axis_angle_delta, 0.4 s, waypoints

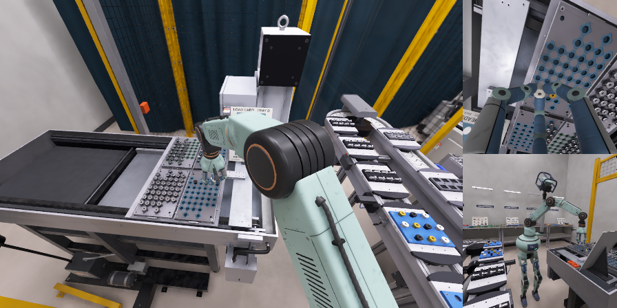R 519 292 61, 0 -1 -100, 24 97 -1, 12, tips 0 -14 145, 12 7 145, -13 7 145. Base. Camera 54 211 626, 75 1 -66, 2 -100 0

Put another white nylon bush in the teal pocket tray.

position: 1.8 10.7 -1.7; rotation: 0.03 0.01 1.00 5.9; gripper: 0.0; thumb: 0.0 1.8 -1.1; index: -2.2 -1.5 -1.7; middle: 2.3 -1.2 -1.6
base: 0.0 0.0 0.0
